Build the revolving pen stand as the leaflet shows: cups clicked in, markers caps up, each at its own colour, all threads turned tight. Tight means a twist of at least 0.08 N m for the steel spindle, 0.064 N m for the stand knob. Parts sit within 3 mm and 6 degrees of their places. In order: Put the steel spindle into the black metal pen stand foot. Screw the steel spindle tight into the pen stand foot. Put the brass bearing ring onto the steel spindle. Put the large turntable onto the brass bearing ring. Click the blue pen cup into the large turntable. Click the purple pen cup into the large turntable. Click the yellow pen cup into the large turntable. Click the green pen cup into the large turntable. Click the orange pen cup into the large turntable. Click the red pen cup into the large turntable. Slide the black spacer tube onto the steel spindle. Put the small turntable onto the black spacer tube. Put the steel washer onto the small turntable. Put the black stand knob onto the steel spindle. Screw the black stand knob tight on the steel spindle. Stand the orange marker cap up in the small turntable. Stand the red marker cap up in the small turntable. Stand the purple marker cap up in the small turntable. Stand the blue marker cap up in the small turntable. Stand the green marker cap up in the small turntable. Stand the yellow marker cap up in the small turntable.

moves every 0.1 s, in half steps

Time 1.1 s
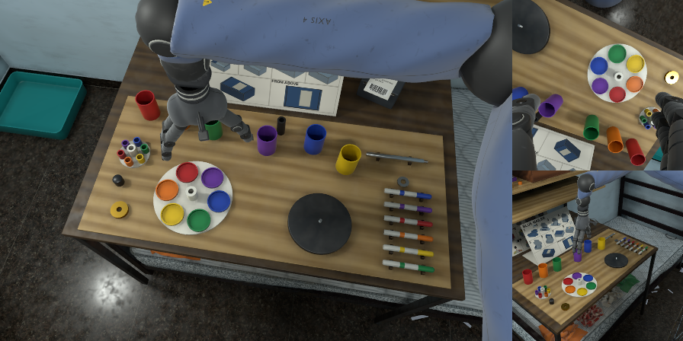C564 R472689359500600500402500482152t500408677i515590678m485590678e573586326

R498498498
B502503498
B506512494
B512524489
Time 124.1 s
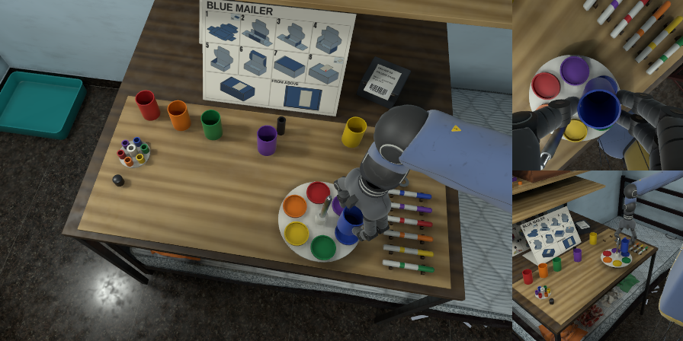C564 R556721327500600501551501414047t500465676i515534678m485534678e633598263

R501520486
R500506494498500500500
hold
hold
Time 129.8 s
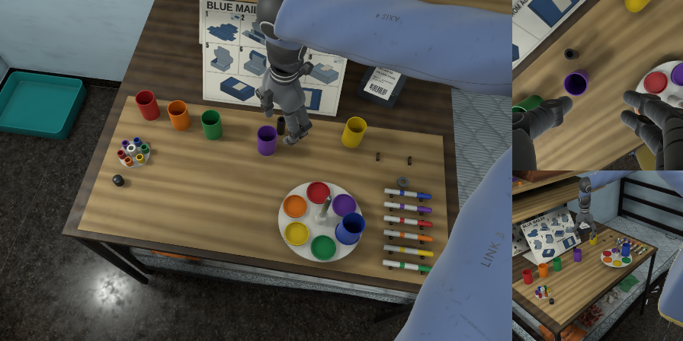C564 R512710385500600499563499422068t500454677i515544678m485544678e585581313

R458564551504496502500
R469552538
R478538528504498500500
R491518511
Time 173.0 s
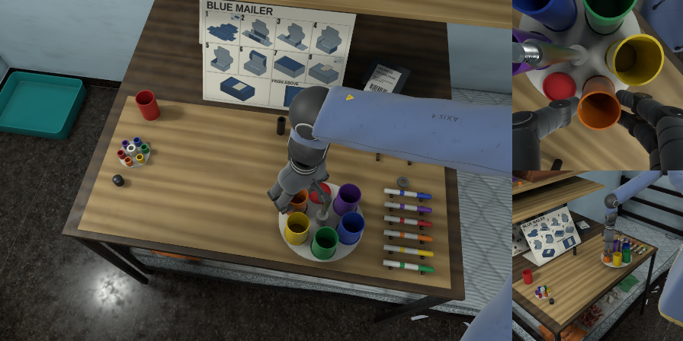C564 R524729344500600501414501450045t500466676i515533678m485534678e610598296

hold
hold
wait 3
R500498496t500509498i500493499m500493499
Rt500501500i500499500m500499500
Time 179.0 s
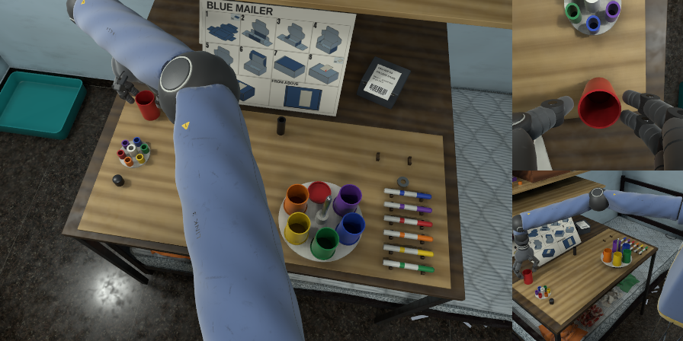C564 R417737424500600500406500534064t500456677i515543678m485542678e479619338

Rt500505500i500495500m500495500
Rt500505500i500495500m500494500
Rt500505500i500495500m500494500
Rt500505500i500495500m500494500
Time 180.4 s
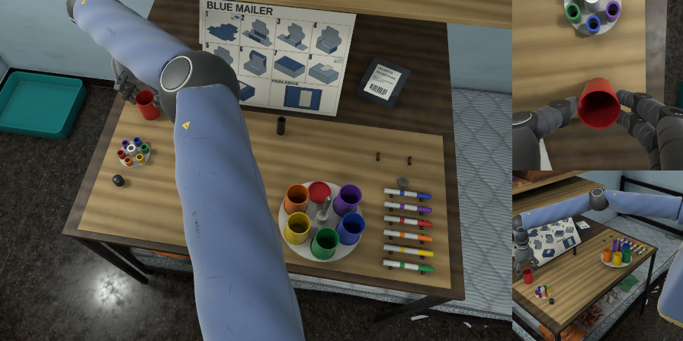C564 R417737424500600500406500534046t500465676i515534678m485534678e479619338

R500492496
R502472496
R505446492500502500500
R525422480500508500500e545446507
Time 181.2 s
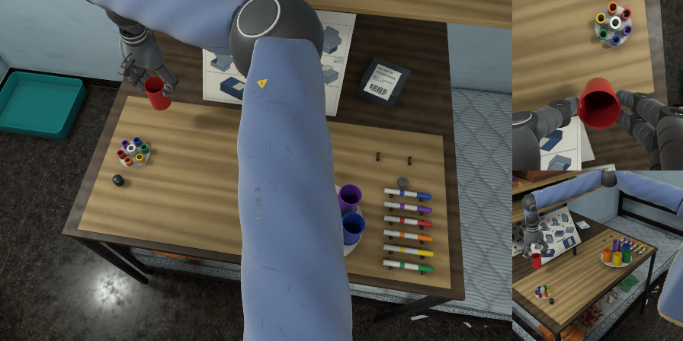C564 R434710415500600502411499546046t500465676i515533678m485534678e506596340

R586418447496518500500e601418480
R588422445496518500500e603438478
R594428443498518500500e600438473
R600446440498518500500e600438465
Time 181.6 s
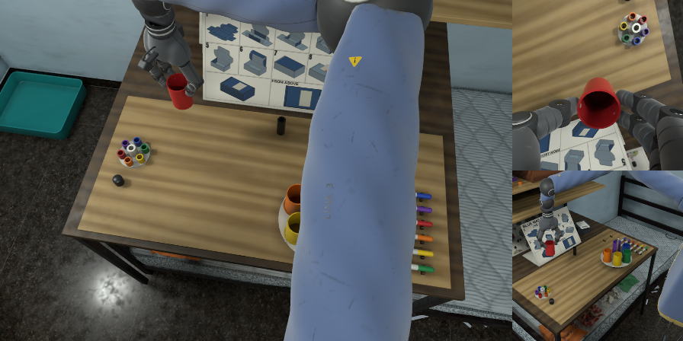C564 R454694403500600502418499558046t500465676i515533678m485534678e531578334

R606464436496520500500e606460464
R609480434496520500500e614486464
R611492434496518498500e613498462
R611498434498518498500e611504458
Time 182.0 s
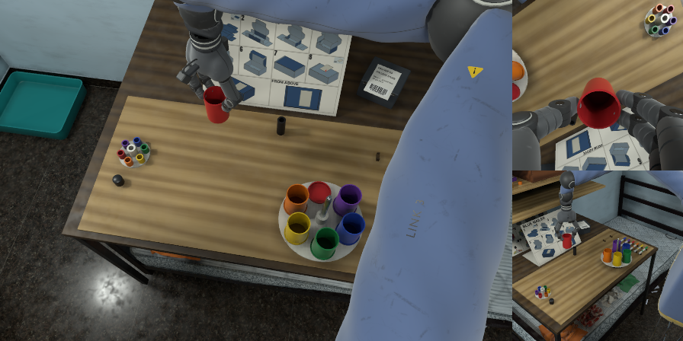C564 R478690389500600501428499569046t500465676i515533678m485534678e557572324

R609500434498518500500e611506452
R609500432498518500500e608508446
R611498432498518498500e604508440
R609498434498518498500e602512436
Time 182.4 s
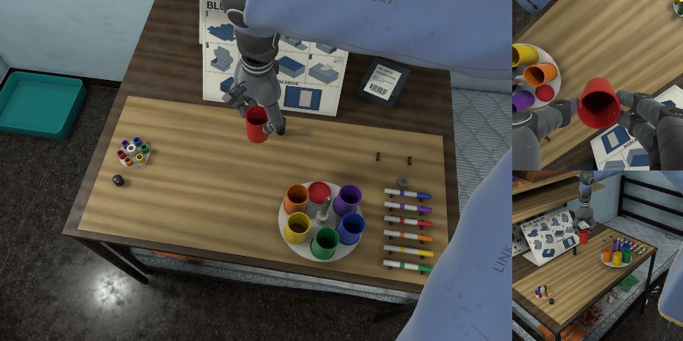C564 R503691374500600502438499578046t500466676i515533678m485534678e582572311

R610498436498518500500e597516433
R608498436496518500500e595514427
R609502434498518498500e591518423
R607512434498518498500e588526421
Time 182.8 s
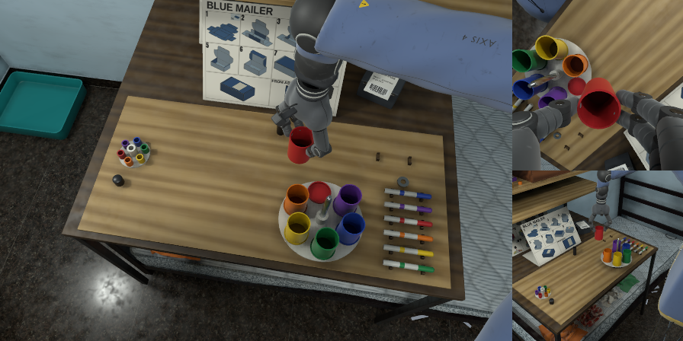C564 R528691360500600501449499586046t500466676i515533678m485534678e605575294

R598530439498518500500e581540426
R569566457498518498500e553550458
R536598477498518498500e525558492
R512604493500516498500e505554514
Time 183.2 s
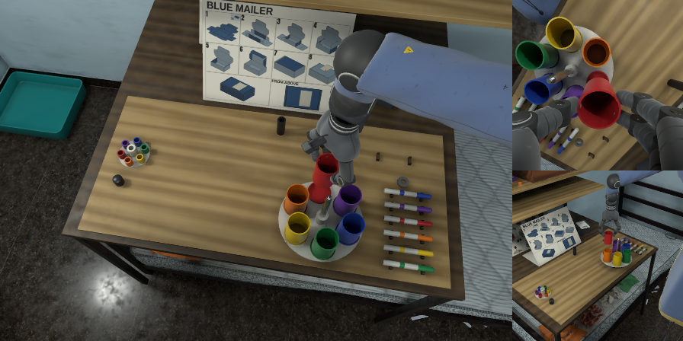C564 R541708353500600500462500592046t500466676i515533678m485534678e617584284

R502594498500512498500e499550518
R498574498e505552512
R498554496502502500500
R498526494
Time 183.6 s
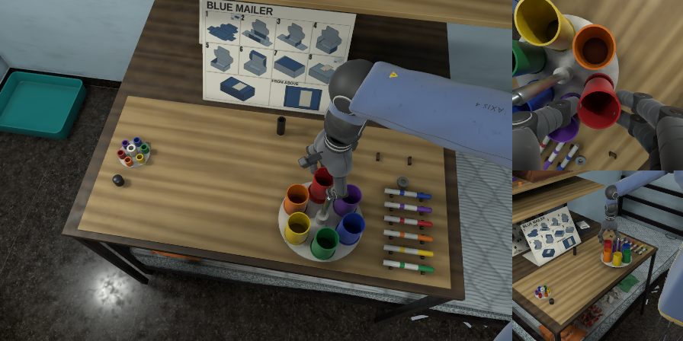C564 R541724352500600500466500594046t500466676i515533678m485534678e616594288

R498506496
hold
hold
hold
hold
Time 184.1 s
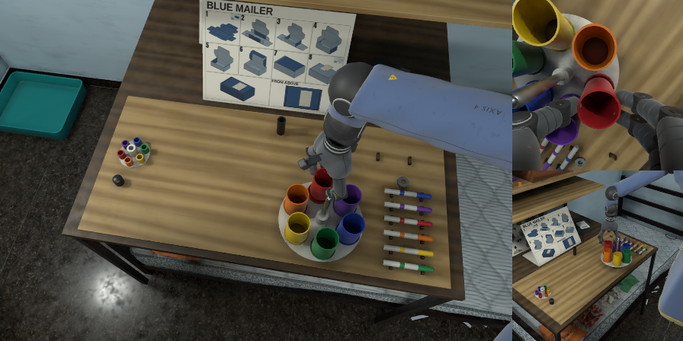C564 R541724352500600500466500594046t500466676i515533678m485534678e617595288

R496500498
R494506500
R494508500
R496508500
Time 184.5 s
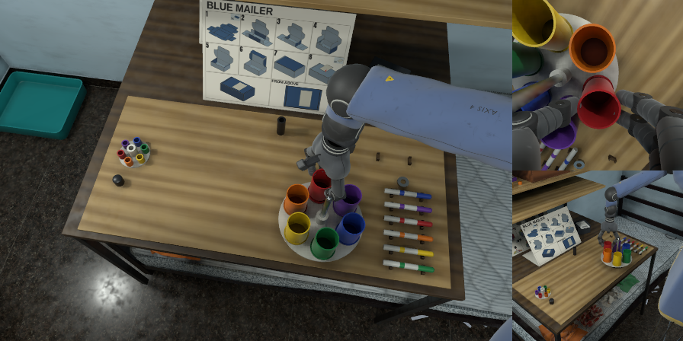C564 R540726353500600500465500594046t500466676i515533678m485534678e616596289

R498508498
R500508498
R500508498
R498508498
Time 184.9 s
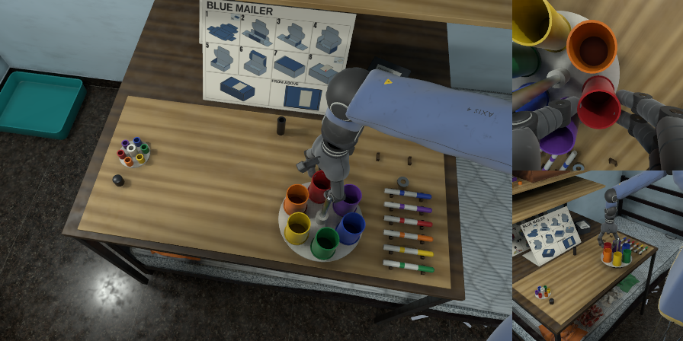C564 R541728353500600500466500594046t500466676i515533678m485534678e616597289

R498508498
R498510498
R498496498
hold
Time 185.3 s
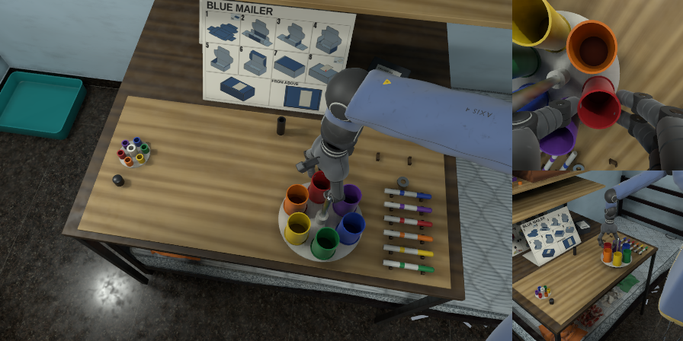C564 R540728353500600500465500594046t500466676i515534678m485534678e616598290

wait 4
Rt500513497i500489498m500488498
Rt500504499i500496499m500496499
Rt500499500i500501500m500501500
Rt500498500i500502500m500502500
Rt500497500i500503500m500503500
Rt500496500i500504500m500504500
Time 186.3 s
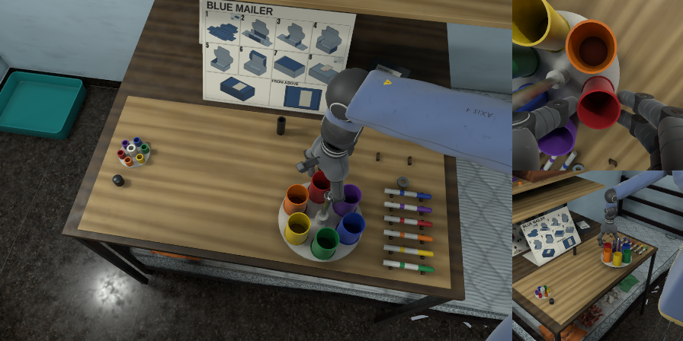C564 R540729353500600500466500594052t500462676i515536678m485536678e616598289

Rt500493500i500507500m500507500
Rt500495500i500505500m500505500
hold
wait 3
R498494498
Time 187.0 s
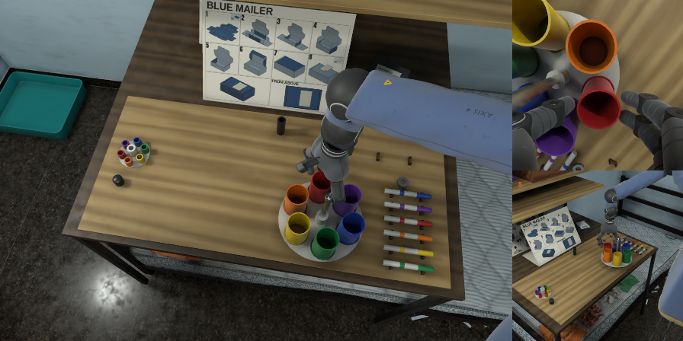C564 R540729353500600500466500594062t500457676i515541678m485542678e616598289

R498474500
R496452504
R484442527500494500500
R472444554500488500500e462468535
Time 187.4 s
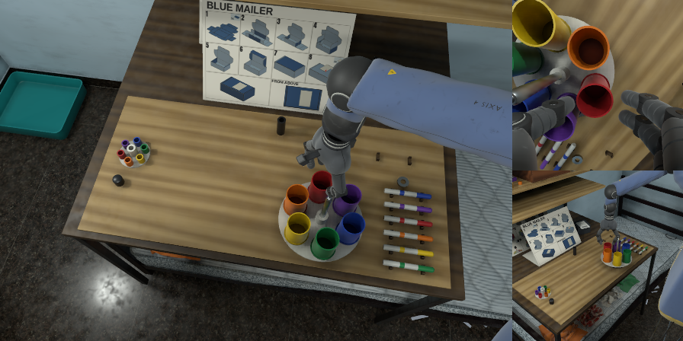C564 R539720356500600501464499593062t500457676i515541678m485542678e615594290

R460460583500484498500
R451478600500480498500
R450492604500480500500e423494572
R452498604500480500500e419496570
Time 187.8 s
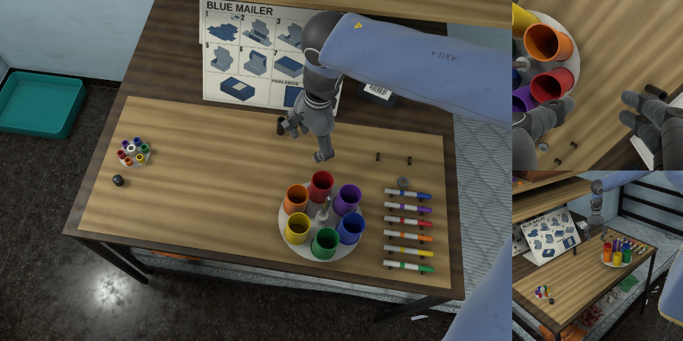C564 R530715376500600500451500587062t500457676i515541678m485542678e600589304

R453506600502480500500e421508566
R455518594502482500500e419518564
R462528581502484500500e426524556
R467532569504486500500
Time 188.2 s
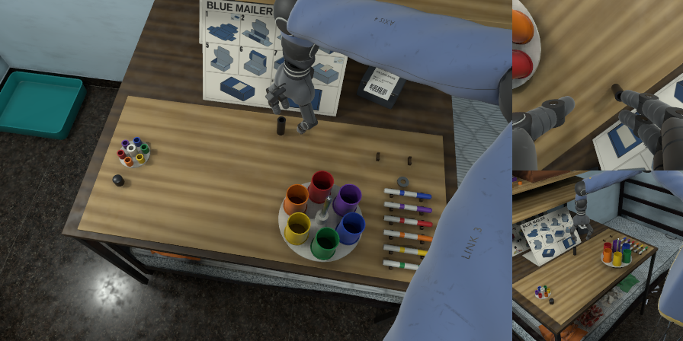C564 R521719398500600499440501580062t500457676i515541678m485542678e582591318

R476528552504490500500
R483520537
R489510519502498500500
hold
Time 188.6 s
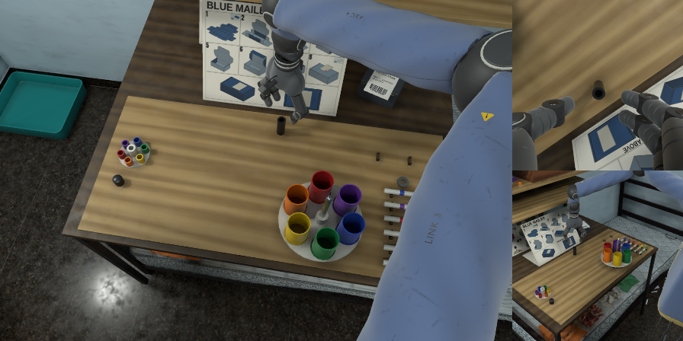C564 R517725407500600499436501577062t500457676i515541678m485542678e573595323

hold
hold
R498520496502500500500t500504500i500496500m500495500
R500544496t500512500i500488500m500488500
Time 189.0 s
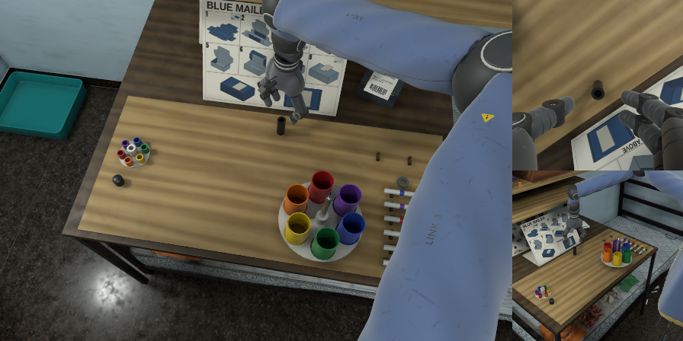C564 R516726407500600500436500576061t500457676i515541678m485541678e574597324

R500554496i500488500m500488500e493534509
R500550496t500503500i500499500m500499500e491530509
R498538496t500505499i500496499m500495499
R498528496t500503500i500496500m500496500
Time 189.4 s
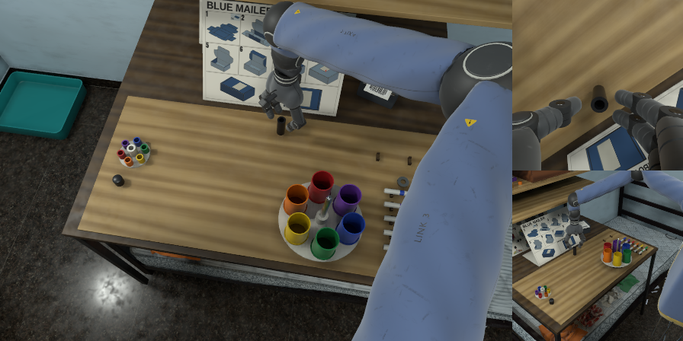C564 R517738406500600500436500576044t500467676i515533678m485533678e573602325

R498514496t500504499i500496499m500496499
Rt500510498i500492498m500492498
Rt500501500i500499500m500498500
Rt500506499i500495499m500494499
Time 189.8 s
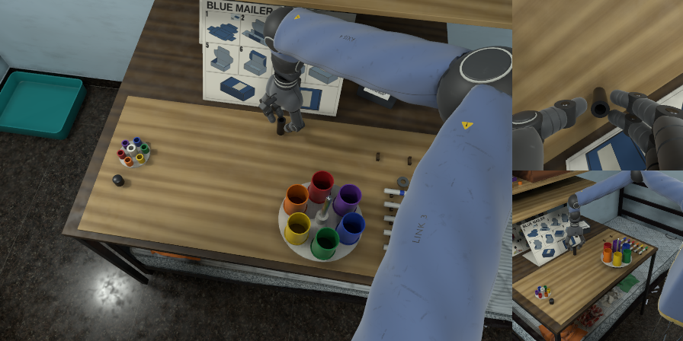C564 R517740406500600500436500576028t500475675i515526677m485525677e573604325

Rt500500501i500499501m500499501
Rt500502501i500497501m500497501
Rt500502501i500498501m500497501
Rt500503501i500496501m500496501
Rt500504501i500496500m500495500
Rt500504500i500495500m500495500
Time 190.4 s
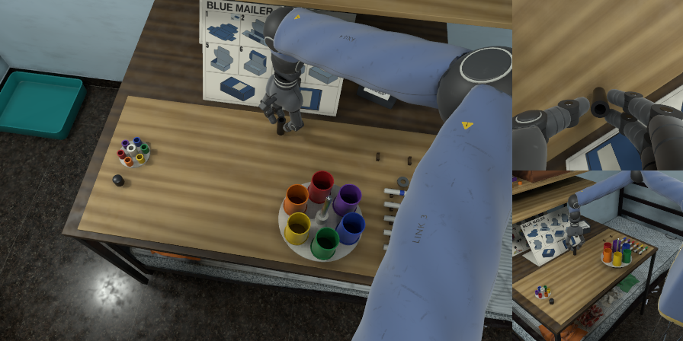C564 R517740406500600500436500576020t500478677i515521678m485520678e573604325

Rt500505500i500495500m500494500
Rt500502500i500495500m500498500
Rt500501500i500499500
Rt500505498i500498499m500496498
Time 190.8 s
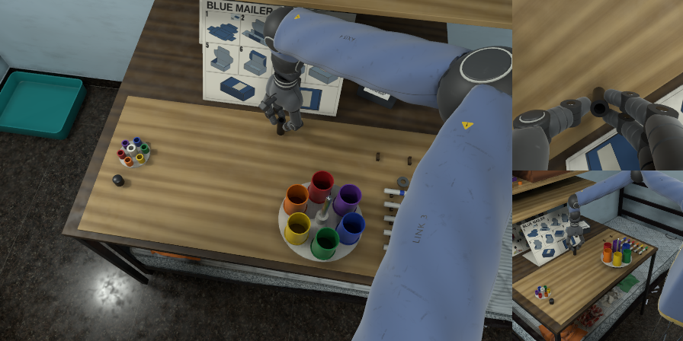C564 R517740406500600500436500576016t500480677i515518679m485518679e573604325

Rt500508497i500495498m500493497
Ri500495498m500494498
Ri500495498m500494498
Ri500494498
R498496498
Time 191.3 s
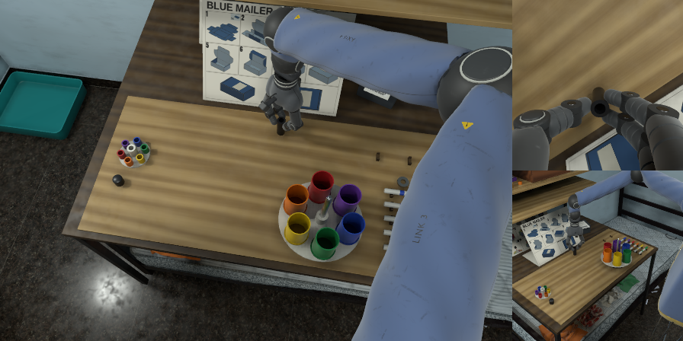C564 R517740406500600500436500576014t500481677i515518678m485517678e573604325

Ri500495498
R498492498
R500474494
R503454486
R511436463
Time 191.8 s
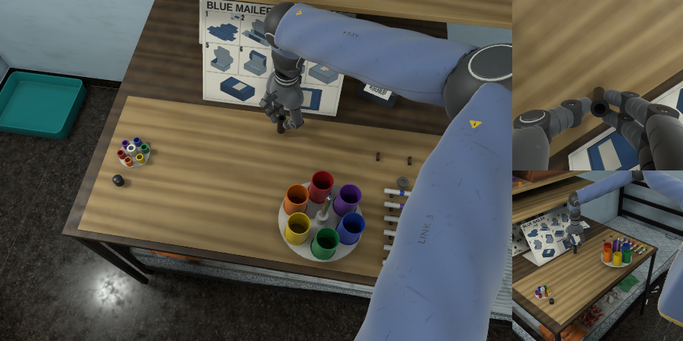C564 R517735405500600501435499576014t500481677i515518678m485517678e575601324

R520430438e551458464
R526428422t500508497m500494498e563454453
R530430412t500509497i500494498m500493498e568460447
R531432407i500493498m500492498e572468441
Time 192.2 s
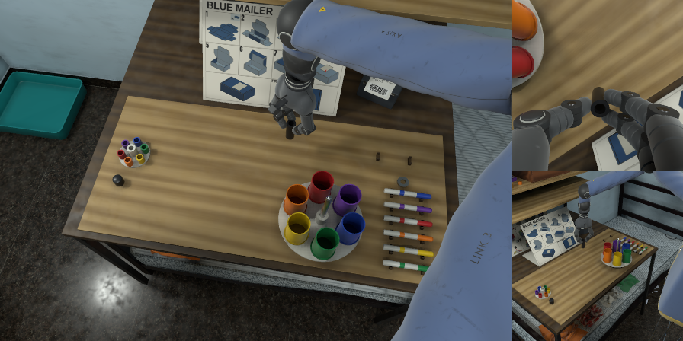C564 R523720389500600502436499576014t500481676i515518678m485517678e589591313

R531432405t500510496m500492497e568468439
R531432403e565468435
R531430405e563472433
R531432403e559474431
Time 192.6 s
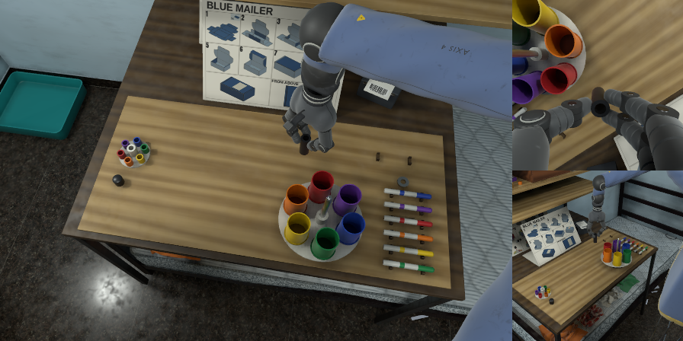C564 R530706369500600502436498576013t500482676i515518678m485516678e605583297

R531432405
R531432407
R530434412e551482428
R526442420e535464433
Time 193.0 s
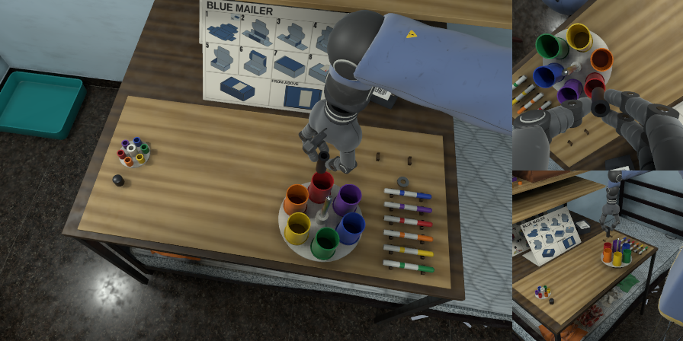C564 R538691349499600502436498576013t500482676i515518678m485516678e618578280

R521452430e530464440
R516464443e525484454
R513476457
R506488477
